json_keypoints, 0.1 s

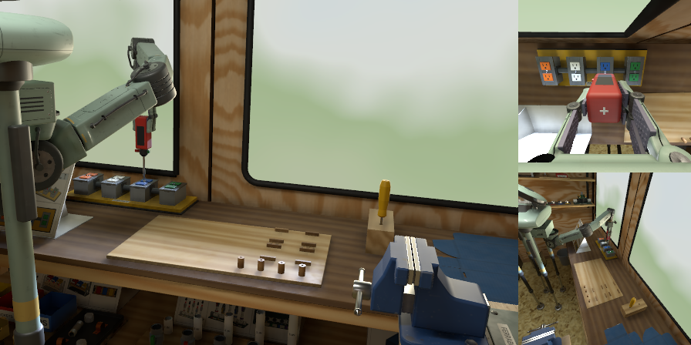R 782 207 267, 0 1 -100, 30 -95 -1, 41. Base. Camera -408 -946 529, 84 49 -24, 52 -85 4
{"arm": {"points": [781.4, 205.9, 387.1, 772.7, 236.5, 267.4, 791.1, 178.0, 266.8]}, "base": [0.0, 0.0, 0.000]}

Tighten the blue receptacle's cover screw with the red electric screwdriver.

{"arm": {"points": [781.5, 205.8, 380.1, 774.5, 230.9, 260.4, 789.5, 183.3, 259.9]}, "base": [0.0, 0.1, 0.000]}
